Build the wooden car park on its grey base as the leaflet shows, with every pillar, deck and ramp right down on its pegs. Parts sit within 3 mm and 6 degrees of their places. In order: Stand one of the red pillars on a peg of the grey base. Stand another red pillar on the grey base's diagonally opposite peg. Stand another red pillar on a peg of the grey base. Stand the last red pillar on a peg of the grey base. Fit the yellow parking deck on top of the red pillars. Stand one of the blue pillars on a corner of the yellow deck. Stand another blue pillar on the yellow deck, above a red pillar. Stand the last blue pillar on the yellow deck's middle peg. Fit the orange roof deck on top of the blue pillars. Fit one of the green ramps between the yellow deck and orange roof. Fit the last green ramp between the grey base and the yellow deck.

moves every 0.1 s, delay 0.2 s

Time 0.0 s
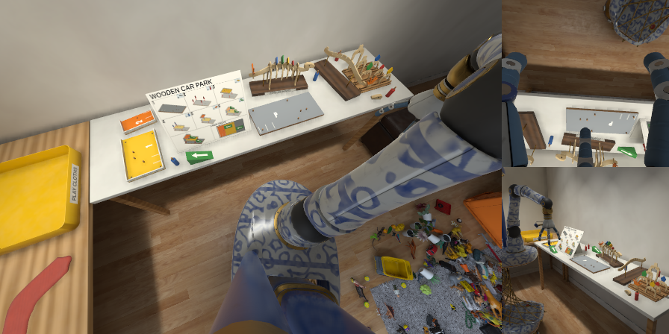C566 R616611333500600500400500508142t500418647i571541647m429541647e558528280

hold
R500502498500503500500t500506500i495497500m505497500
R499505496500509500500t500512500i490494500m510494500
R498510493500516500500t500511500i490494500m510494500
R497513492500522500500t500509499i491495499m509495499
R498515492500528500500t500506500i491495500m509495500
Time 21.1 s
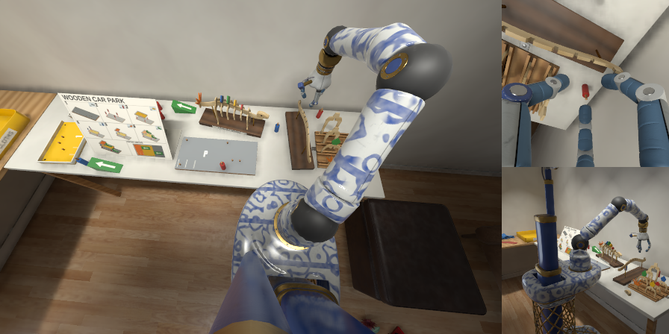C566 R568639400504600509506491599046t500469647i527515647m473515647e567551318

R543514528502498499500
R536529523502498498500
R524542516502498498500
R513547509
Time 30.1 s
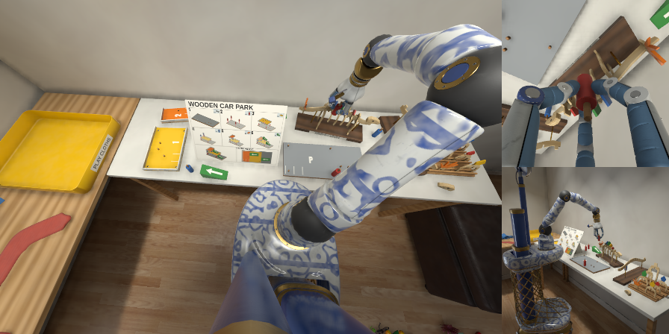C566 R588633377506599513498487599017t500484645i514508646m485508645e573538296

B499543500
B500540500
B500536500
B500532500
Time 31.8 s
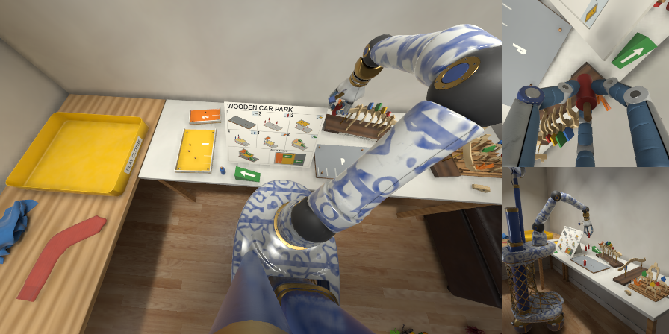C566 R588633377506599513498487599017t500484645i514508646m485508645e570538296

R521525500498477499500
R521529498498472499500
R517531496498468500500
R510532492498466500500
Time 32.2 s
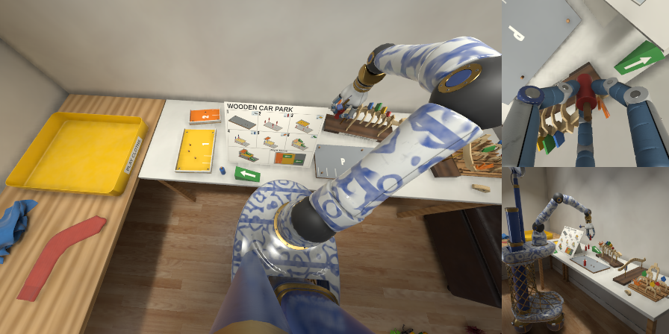C566 R595640377503599511476490597017t500484645i514508646m485508645e578543298

R503531488499466500500
R493528485500467500500
R487525483500467501500e516511492
R482522482500468501500e514509492
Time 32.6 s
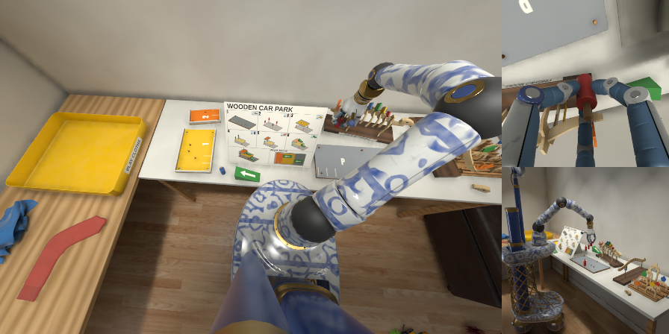C566 R599654374498600509435492575017t500484645i514508646m485508645e588552299

R481521482500471501500e511508494
R481520484500475501500e508507497
R484520486500480501500e508508499
R489518490500486501500
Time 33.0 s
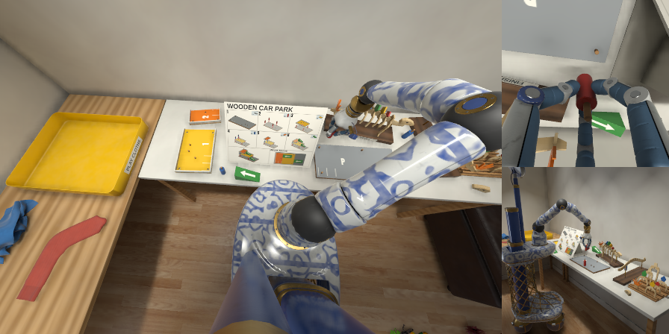C566 R593664367494600506408492539017t500484645i514508646m485508645e593556296

R493515494500491500500
R497508498500495500500
hold
R500500500
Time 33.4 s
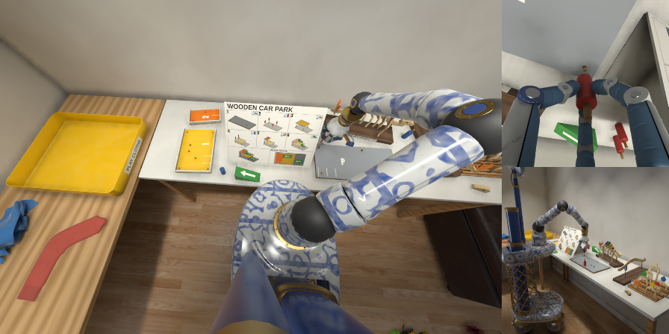C566 R588672362492600505402491517017t500484645i514508646m485508645e596559296

hold
hold
R500502500
R500504500
R500505500
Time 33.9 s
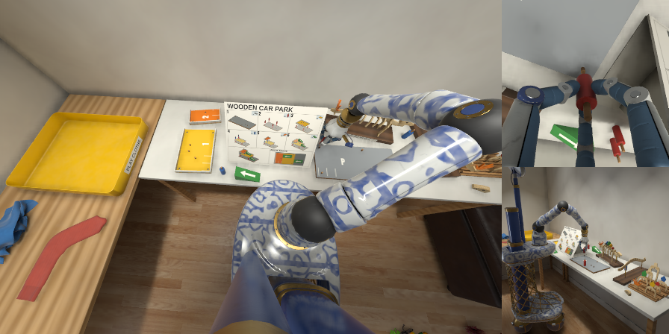C566 R587672362491600504402491515017t500484645i514508646m485508645e596559297

R500506500
R500506500
R500506500
R500505500
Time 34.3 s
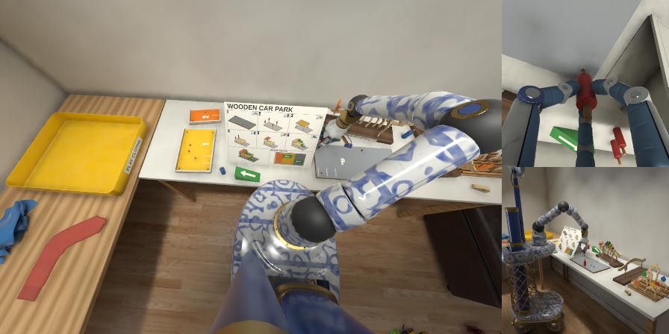C566 R587675362491600504402491515017t500484645i514508646m485508645e596560298

R500505500
R500506500
R500506500
R500506500
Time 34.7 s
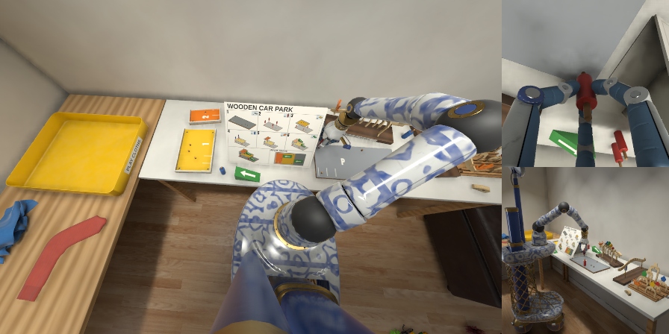C566 R587677362491600504402491515017t500484645i514508646m485508645e597562299

R500505500
R500507500
R500506500
R500506500
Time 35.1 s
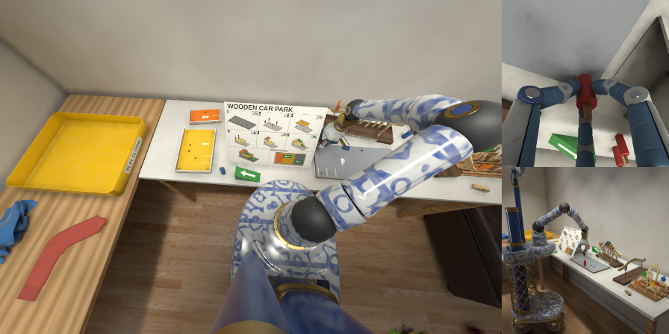C566 R587679362491600504402491515017t500484645i514508646m485508645e597563300

R500505500
R500505500
R500500500
hold
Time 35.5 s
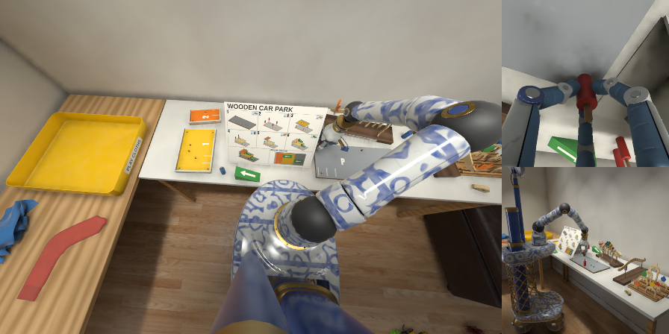C566 R588681363492600505402491515017t500485645i514509646m485509645e598564301

hold
hold
hold
hold
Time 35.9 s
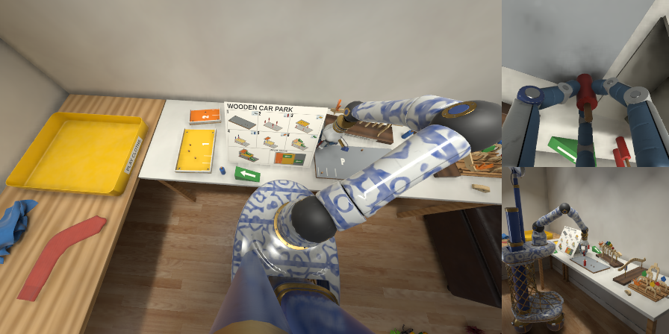C566 R587681362492600504402491515018t500484645i515509646m485509646e597564300

Rt500519490i475485483m525486484
Rt500506497i492495496m508496496
Rt500499500i501500500m499500500
Rt500499500i501501500
Rt500499500i501501500m499501500
Rt500498500i501501500m499501500
Rt500493500i506503500m495503500
Rt500491500i507504500m494504500
Rt500494500i506503500m495503500
Rt500497501
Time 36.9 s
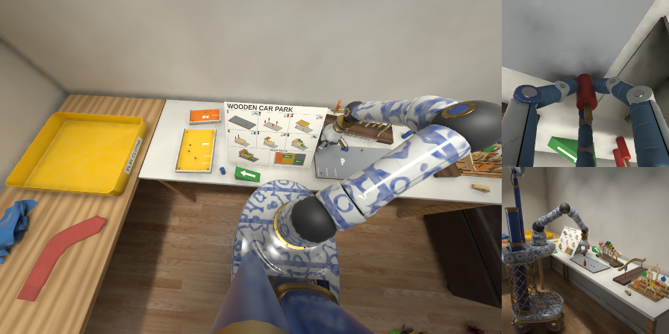C566 R587681362491600504402491515025t500480646i518511646m482511646e598564300

Ri501500500m499500501
hold
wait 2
R500491500t500496500i503502500m497502500
R500480500m496502500
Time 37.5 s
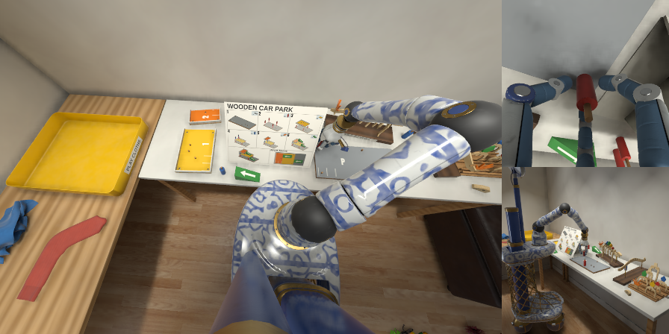C566 R587681362491600504402491515038t500473646i523513646m477513647e598564300

R500467500500502500500i503502500
R500458501499504500500
R500450501499510500500
R500446500498516501500
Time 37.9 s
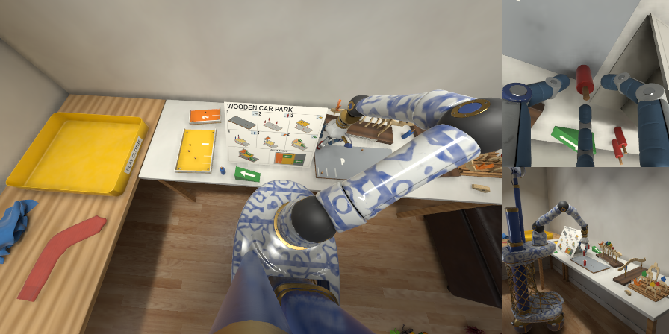C566 R587671362492600505402491517045t500469647i526515646m473515647e596559297

R500443500498521501500
R500443500497524501500e477474485
R500443501497527501500e476476487
R498443503497530501500e474478491
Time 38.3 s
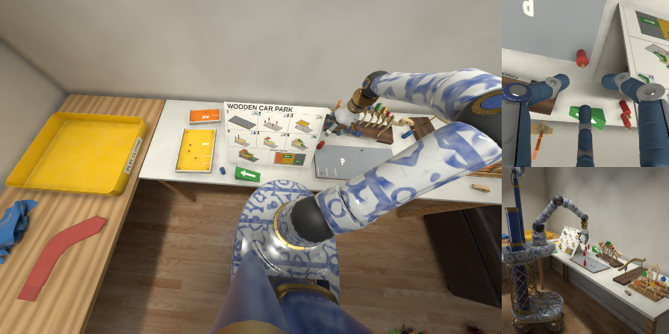C566 R587649362493600505409491541046t500469647i527516646m473515647e588547290

R492445509496532500500e472482498
R484450516496533500500e474488506
R473463525497534500500
R465476532497535501500
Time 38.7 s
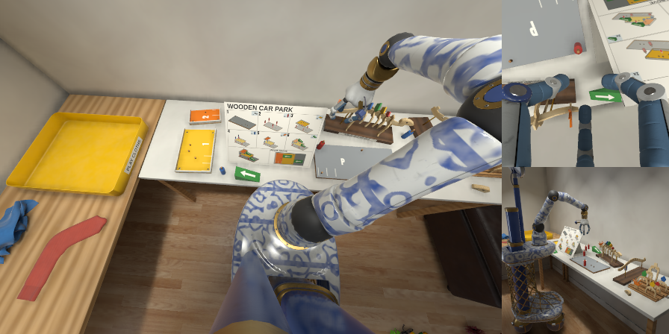C566 R585626365494600504435494575046t500469647i527516646m473515647e577538287

R461491537497535501500
R460500538497535500500
R459505537498535499500
R459508537498536499500
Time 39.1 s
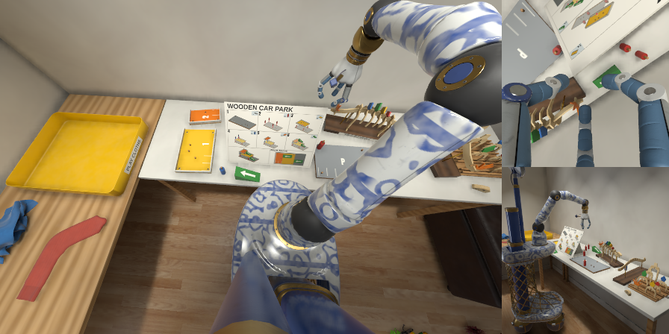C566 R571617378495600502479497598046t500469647i527516646m473515647e569537296

R460514537499536499500
R462521535499535499500
R467532529499534499500e486521533
R474542523499532500500
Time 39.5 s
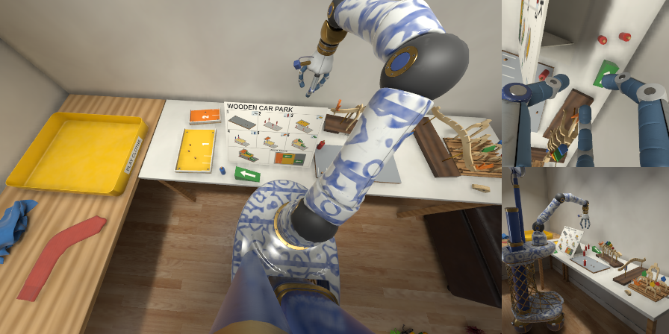C566 R554621393498600501530500595046t500469647i527516646m473515647e561543311

R485551515500530500500
R492555507500529499500
R498555502500526499500
R500551500500522499500
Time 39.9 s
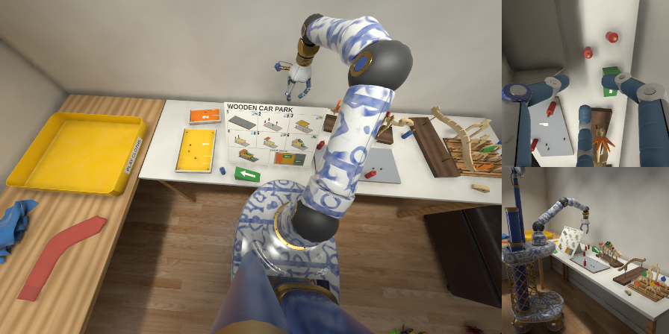C566 R545640402499600500569501573046t500469647i527516646m473515647e556553324

R501544499501517499500
R500536499501513500500
R501527499501509500500
R501520499500505500500
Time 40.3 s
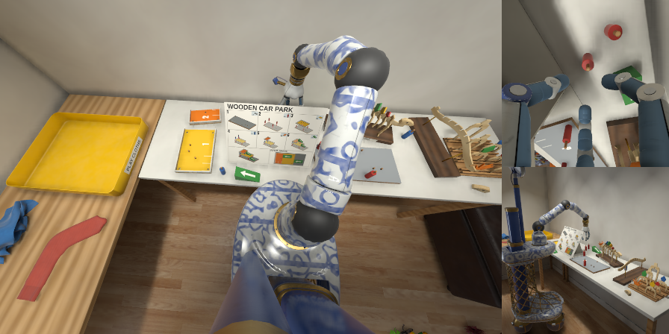C566 R544660402500600500587500550046t500469647i527516646m473515647e553559331

R500510500500502500500
hold
hold
hold
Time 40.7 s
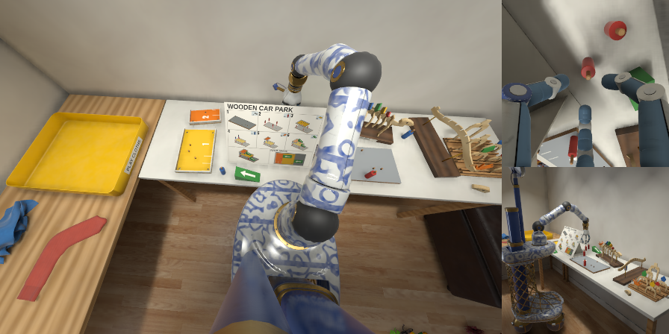C566 R544667402500600500590500543046t500469647i527516646m473515647e553563333

hold
R499505501e503504501
R499512502
R499519503
R499522503
R499523502
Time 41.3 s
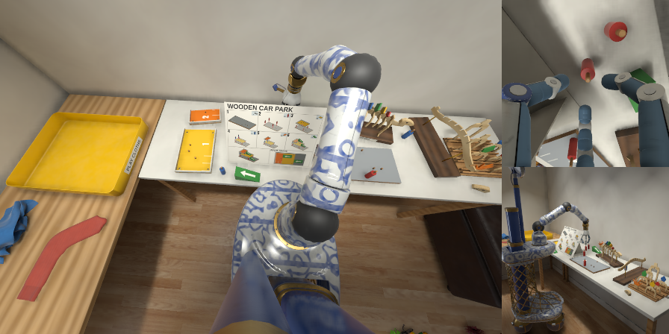C566 R544669403500600500590500544046t500469647i527516646m473515647e554565334

R500522501
R500519500
R500515500
R500512500
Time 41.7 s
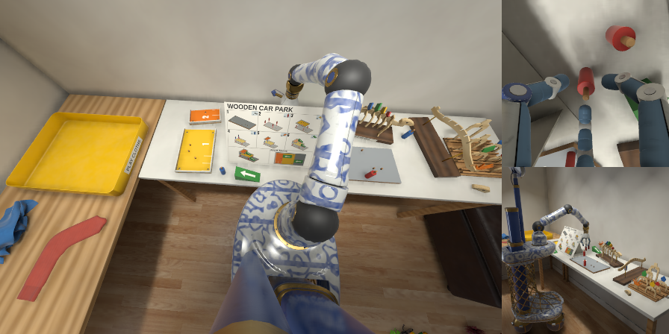C566 R544679404500600500590500544046t500469647i527516646m473515647e553570338

R500508500
R500504500
hold
hold
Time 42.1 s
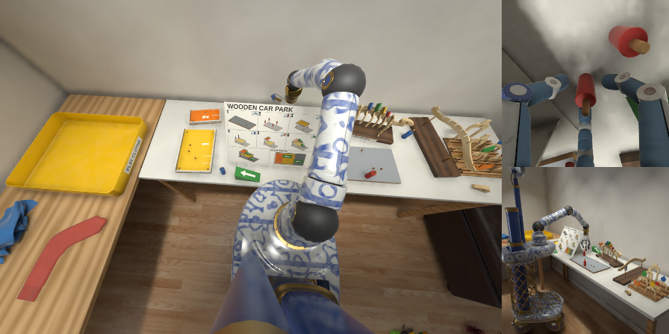C566 R544684404500600500590500544046t500469647i527516646m473515647e553574339

hold
Rt500505500i496497500m506497500
Rt500511500i491495500m511494500
Rt500512500i490494500m511494500
Rt500512500i490494500m512494499
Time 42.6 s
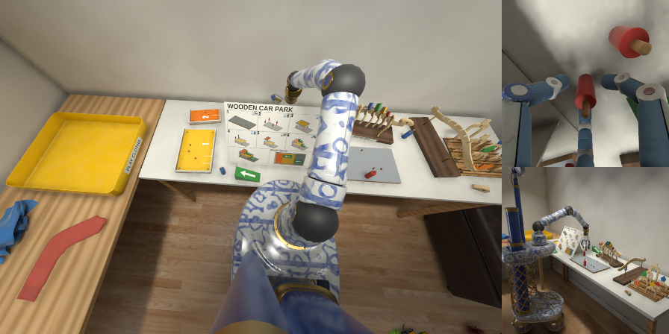C566 R544684404500600500590500544041t500472647i525514646m475514647e553574339

Rt500505500i491495500m506497499
Rt500503500i498499500
Rt500511495i486492492m514491492
Rt500522487i474485480m528484480
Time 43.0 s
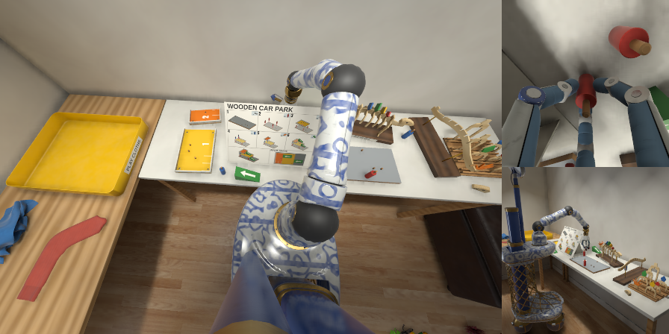C566 R544684404500600500590500544021t500482647i517510648m484509647e553574339

Rt500529480i465480470m536479469
Ri466480472m535480470
R500495500t500527482
R500486500i467480473
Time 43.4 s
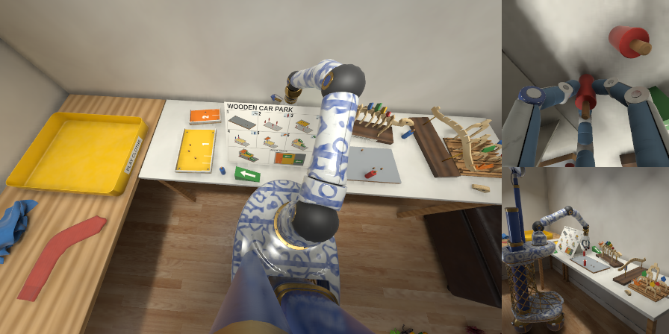C566 R544684404500600500590500544017t500485646i515509646m485508646e553574339

R500474500
R500462500
R500453500500501500500e501476486
R500447500e501475484
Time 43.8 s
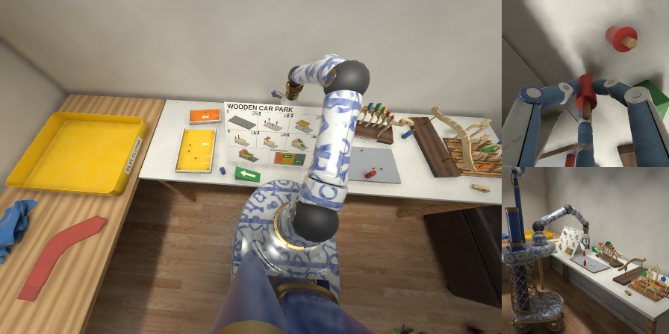C566 R544677404500600500590500544017t500485645i515509646m485508646e553570338

R501444500e500476484
R500442501e498478485
R500442500e497481486
R500442500499501500500e496483487
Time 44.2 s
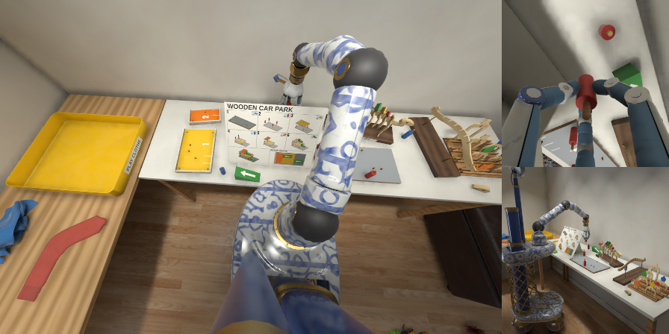C566 R544655404500600501590500543017t500485645i514509646m485508646e553560331

R503443496e497483486
R506444491e499481483
R510450482500501500500
R516458471t500526483i468479472m535480470
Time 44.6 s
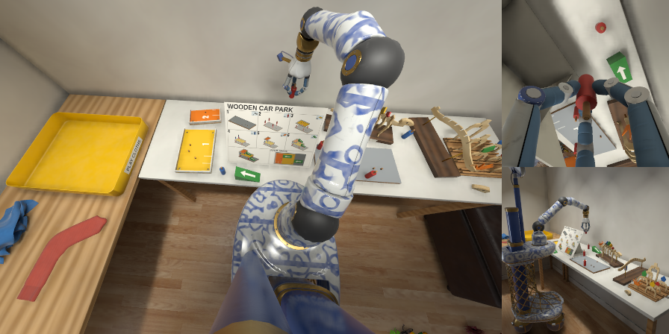C566 R545630403500600500591500542017t500485645i514509646m485508646e552552325

R521469461
R525479454499501500500
R527488451
R528494449499501500500
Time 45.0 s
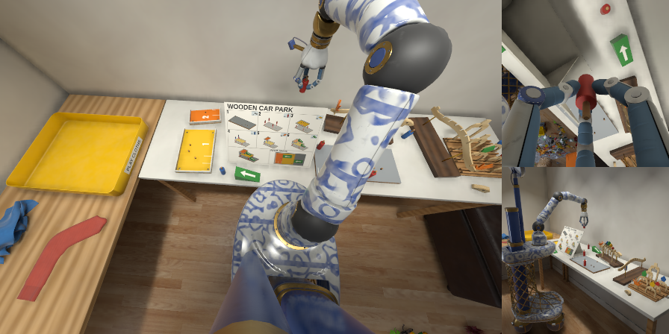C566 R551615390500600501591500541017t500485645i515509646m486508646e552540312

R528496449
R528496449499501500500
R528496449
R528496448499501500500
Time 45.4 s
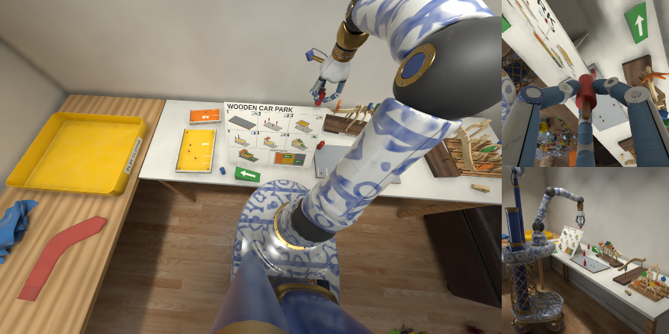C566 R562612369500600501592500540017t500484645i515509646m486508646e551530293

R528498448499501500500
R528500449
R528507451499501500500
R526517453
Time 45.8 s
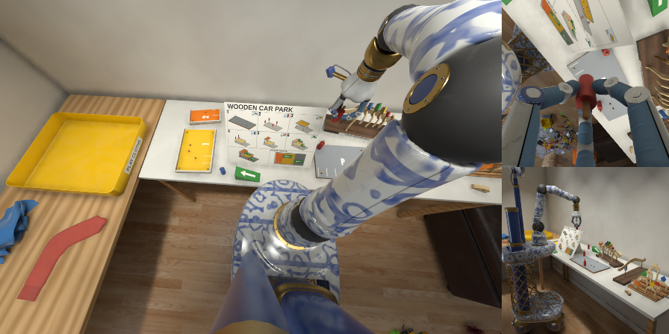C566 R574610347500600501592500538017t500484645i515509646m486508646e544525277

R521531461499501500500
R515544472
R509552484499501499500
R504555493
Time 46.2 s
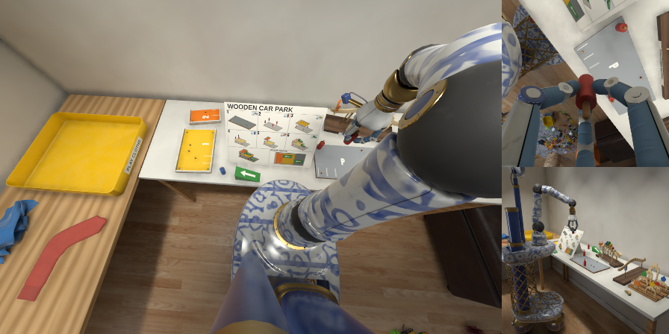C566 R583619330499600501593501537017t500485645i515509646m486508646e539524270

R501556498500501499500
R499558500
R499556500e535513526
R499553500500501500500
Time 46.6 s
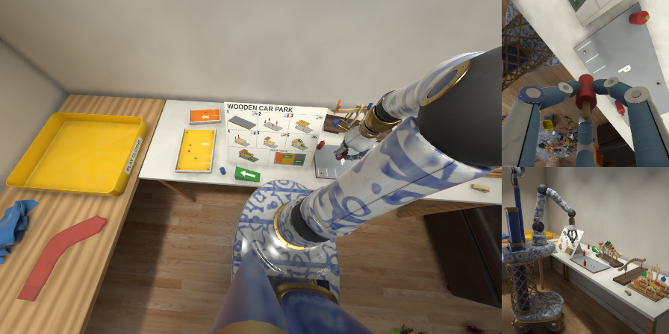C566 R585643327500600500593500536017t500484645i515509646m486508646e548526277

R500547499
R499540500
R499531500
R500523500
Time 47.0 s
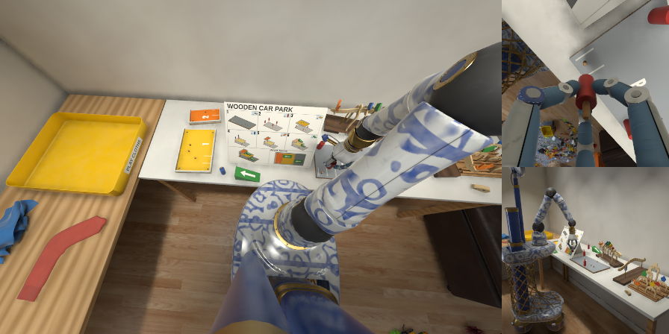C566 R585664327499600499593501535017t500484645i515509646m486508646e562532288

R500515500
hold
hold
hold
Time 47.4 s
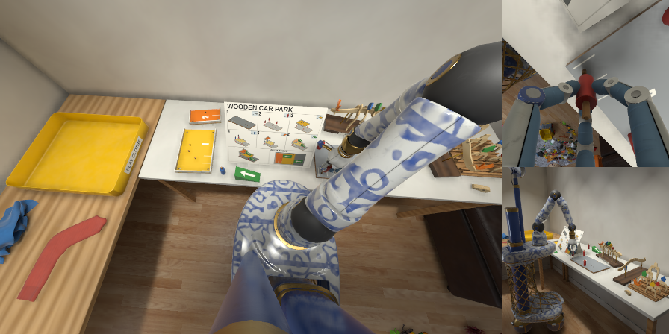C566 R585673327500600500593501535017t500484645i515509646m486508646e568537296

hold
R500500499
R499502499
R499504499
R498505499
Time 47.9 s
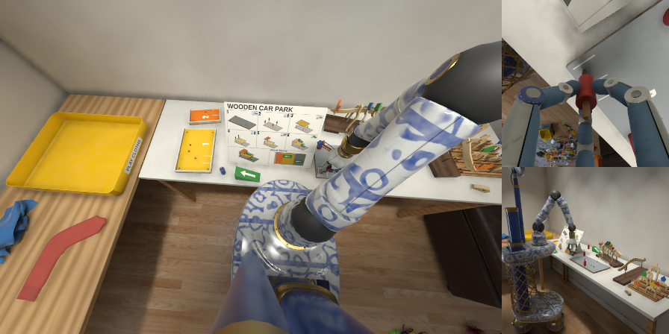C566 R585673327500600500593500536017t500484645i515509646m486508646e568537296

R499505500
R499505500
R500506500m535481470
R500506500
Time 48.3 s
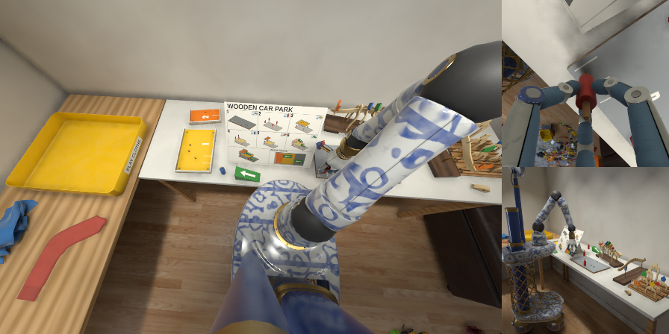C566 R584675326500600500593500535017t500484645i515509646m486508646e568538298

R500506500
R500505500
R500505499
R500506500
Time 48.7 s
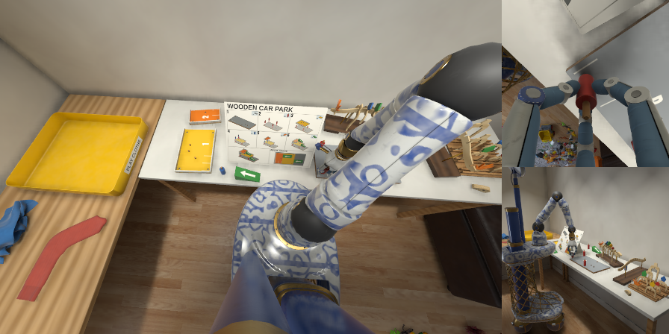C566 R584678326500600500593500536017t500485645i515509646m486508646e570540300

R500506500
R500506500
R500505500
R500505500
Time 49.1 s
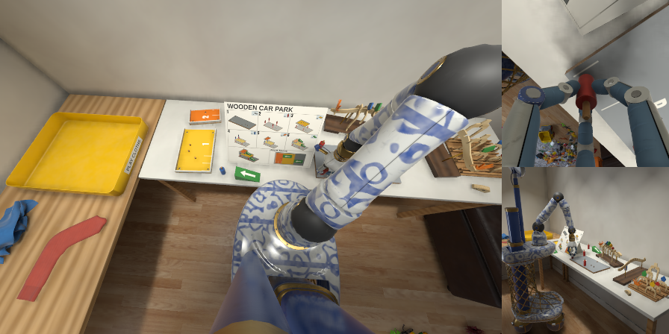C566 R584680326500600500593500535017t500485645i515509646m486508646e571541302

R500504500
R500500500
Rt499526484m534481472
hold
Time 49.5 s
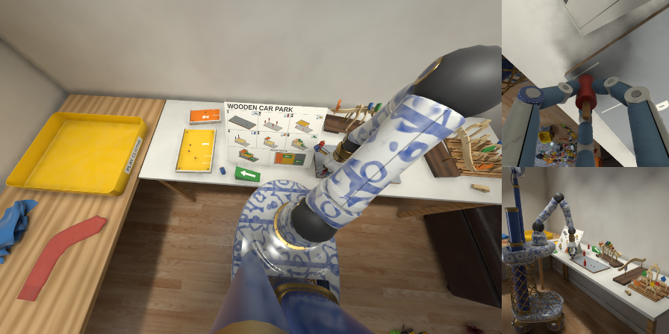C566 R584681327500600500593500536017t500484645i515509645m486508646e571542303

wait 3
Rt499523486i471482477m530483477
Rt500510496i486492493m514492493
Rt500499500i500500501m500500501
Rt500499500i501500500m499500500
Rt500499499i501501499m499501499
Rt500499499i501501499m499501499
Rt500496500i503502500m496502500
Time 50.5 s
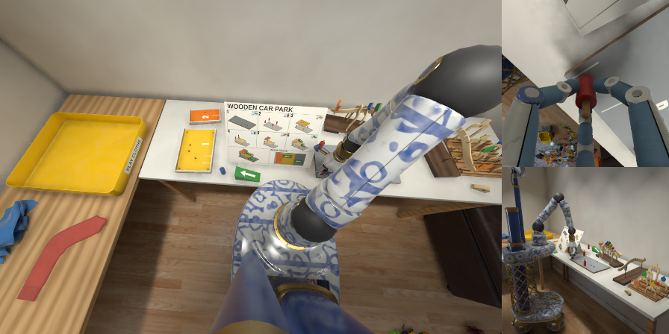C566 R584681326500600500593500536021t500482646i517510647m484509647e571542303

Rt500491501i507504500m492504500
Rt500493501i506503500m493504500
Ri503502500m496502500
hold
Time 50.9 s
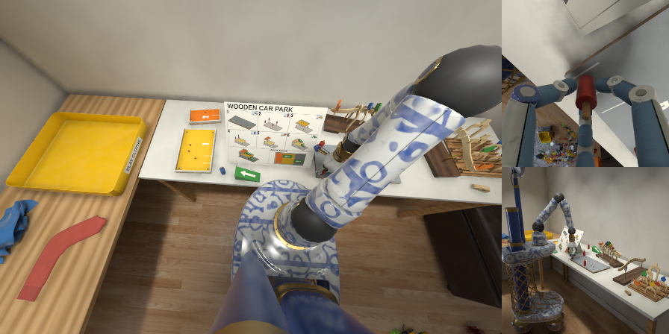C566 R584681326500600500593500536029t500478646i520512646m481511646e571542303

Rt500499500
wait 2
R501490500t500496500i504502500m496502500
R501479500
R500467499
